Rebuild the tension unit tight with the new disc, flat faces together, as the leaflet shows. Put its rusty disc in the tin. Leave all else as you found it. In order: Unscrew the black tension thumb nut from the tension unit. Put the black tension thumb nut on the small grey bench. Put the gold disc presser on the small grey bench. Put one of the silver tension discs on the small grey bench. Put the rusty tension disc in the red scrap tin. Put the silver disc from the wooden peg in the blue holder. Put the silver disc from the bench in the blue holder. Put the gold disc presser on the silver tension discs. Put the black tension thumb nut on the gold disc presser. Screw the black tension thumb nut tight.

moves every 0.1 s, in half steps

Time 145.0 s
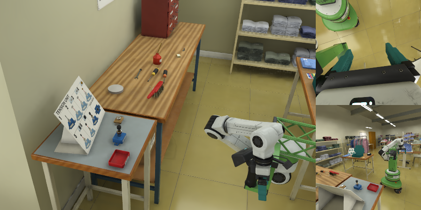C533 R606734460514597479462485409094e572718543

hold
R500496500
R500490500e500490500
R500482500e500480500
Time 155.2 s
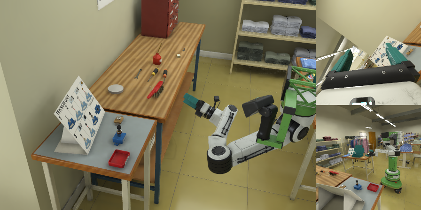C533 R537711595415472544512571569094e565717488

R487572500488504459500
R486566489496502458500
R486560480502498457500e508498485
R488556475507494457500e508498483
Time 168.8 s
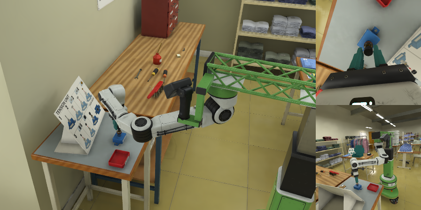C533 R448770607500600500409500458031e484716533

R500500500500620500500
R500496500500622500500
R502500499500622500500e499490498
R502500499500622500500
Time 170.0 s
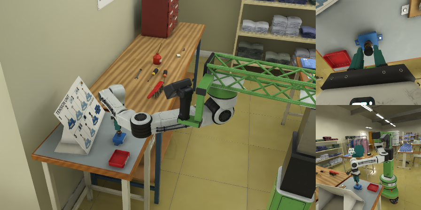C533 R448770607500600499531501595031e484710533

hold
hold
hold
hold
R502500499500450500500
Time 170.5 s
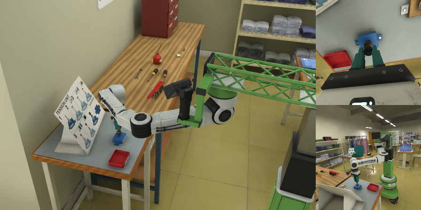C533 R448770607500600499531500595024e484710533

R502500499500400500500
R502500499500380500500e503508497
R502500499500378500500
R502500499500378500500e503508497
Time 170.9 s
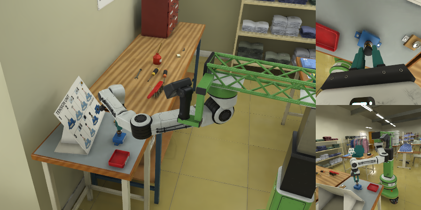C533 R448770607500600500465500594024e484712533

R502500499500378500500
R502500499501378502500e501506497
R502500499501378502500
R502500499500378500500
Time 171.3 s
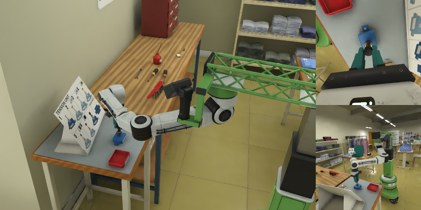C533 R448770607500600500402500521024e484713533

R502500499500376500500e502510499
R502500499500378500500
R502500499500378500500e502508499
R502500499500378500500
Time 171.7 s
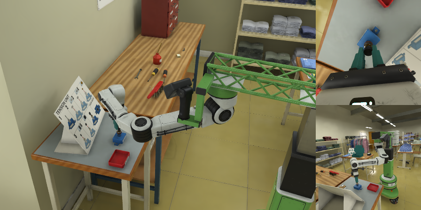C533 R448770607500600500423500436024e484716533

R502500499500378500500
R502500499500378500500e501510502
R502500499500378500500
R502500499500378500500
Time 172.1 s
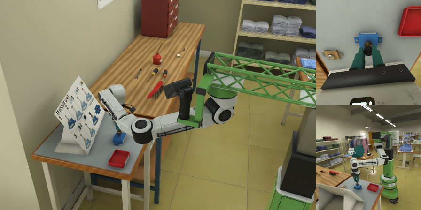C533 R448770607500600500501500400024e485718533

R502500499500378500500e502514504
R502500499500378500500
R502500499500378500500
R502500499500378500500e503516505
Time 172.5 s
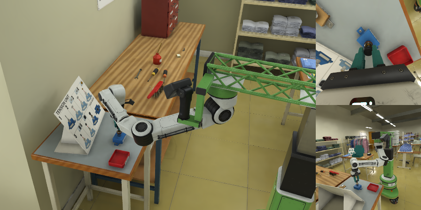C533 R448770607500600500579500439024e486722534

R502500499500378500500
R502500499500380500500
R502500499500388500510e504518505
R502500499500428500507
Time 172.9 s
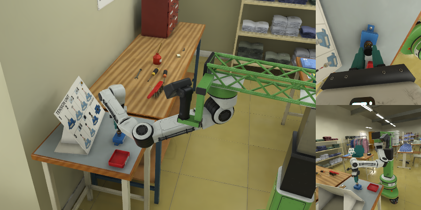C533 R448770607500600500599500511024e486726535

R502500499500472500500
hold
hold
hold
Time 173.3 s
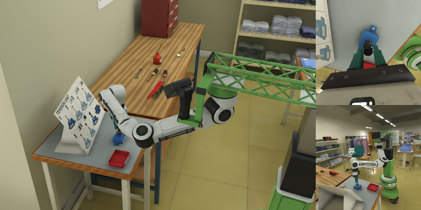C533 R449770607500600500595500532031e486726535

hold
hold
R500498500500548500500
R500498500500598500500e496482495
R500498500500620500500
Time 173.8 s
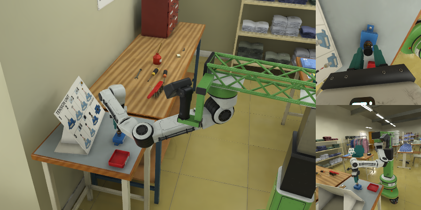C533 R449770607500600500600500498031e486725535

R500498500500622500500e495476494
R500500500500622500500
R499500498500622500500
R500500500499622498500e497486499
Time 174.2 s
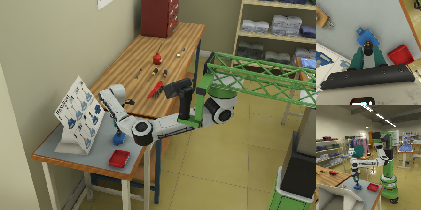C533 R449770607500600500561500421031e485721534

R500498500499622498500
R501498502500622500500e497480497
R503500501500620500500
R502498499500620500500
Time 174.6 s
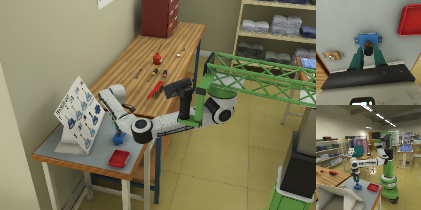C533 R449770607500600500477500403031e485718533

R500500500500622500500e498484496
R500500500500622500500
R500498500500622500500
R500498500500622500500e499490498
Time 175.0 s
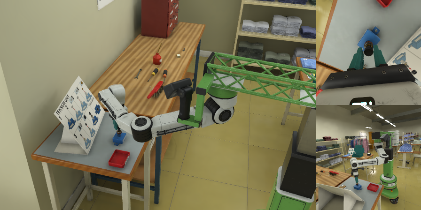C533 R449770607500600500410500457031e484715533

R500498500500622500500
R500500500500620500500e499488498
R502500499500620500500
R500498500500622500500e499488498
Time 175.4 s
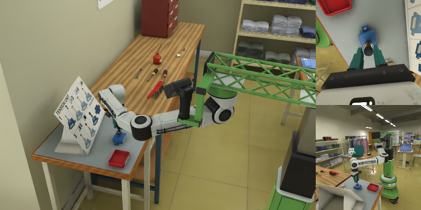C533 R449770607500600500410500543031e484713533

R500498500500622500500
R500500500500622500500e499490498
R502500499500622500500
R500500500500622500500e499488498
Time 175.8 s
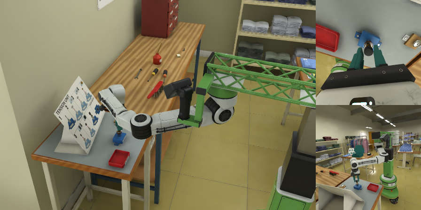C533 R449770607500600500478500597031e484711533

R500498500500614500482
R500498500500572500500
hold
hold
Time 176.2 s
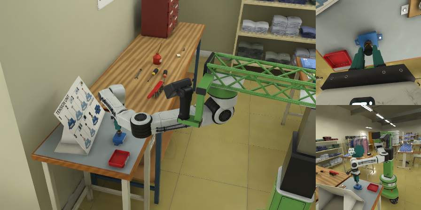C533 R449770607500600500531500595025e484710533

R500500500500500500500
hold
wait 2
R500500500500450500500
R500500500500400500500e502508499
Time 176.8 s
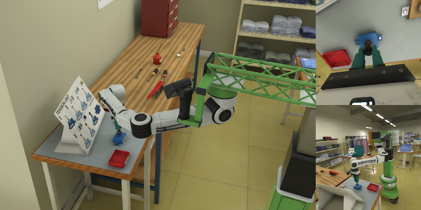C533 R449770607500600500518500598024e484710533

R500500500500380500500
R500500500500380500500e501502497
R500500500500380500500
R502500499500378500500
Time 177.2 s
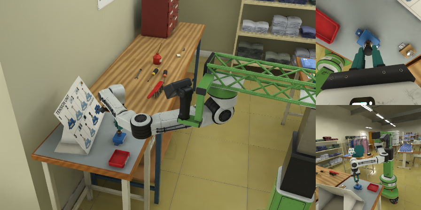C533 R449770607500600500436500577024e484711533

R502500499500378500500e502510499
R502500499500378500500
R502500499500378500500
R502500499500378500500e502510499
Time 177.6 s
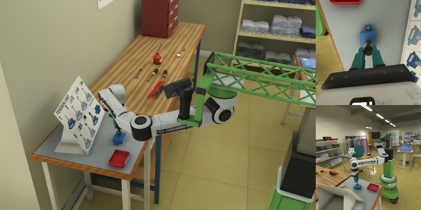C533 R448770607500600500400500498024e484714533

R502500499500378500500
R502500499500378500500e502510499
R502500499500380500500
R502500499498380501500e502508499
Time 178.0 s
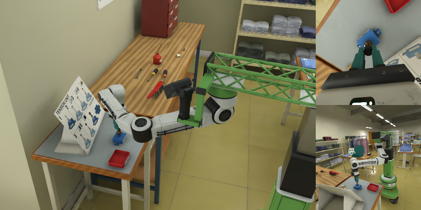C533 R448770607500600501431501428024e485716533

R502500499498378501500
R502500499500378500500
R502500499500378500500e502514504
R502500499499378498500
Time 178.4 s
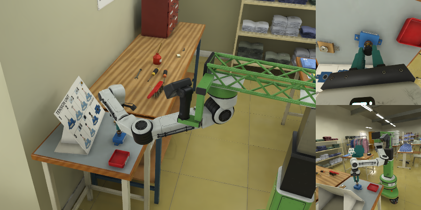C533 R448770607500600500524500403024e485719533

R502500499499378498500e502512504
R502500499499378498500
R502500499500378500500
R502500499500380500500e503516505
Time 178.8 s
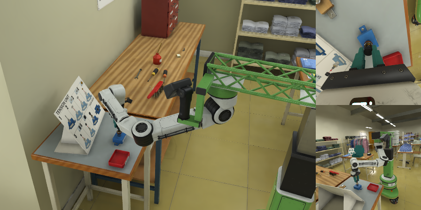C533 R448770607499600500591501458024e486723534

R503500501499380498500
R503500501500386500510e503514505
R502500499500428500507
R502500499502472499500
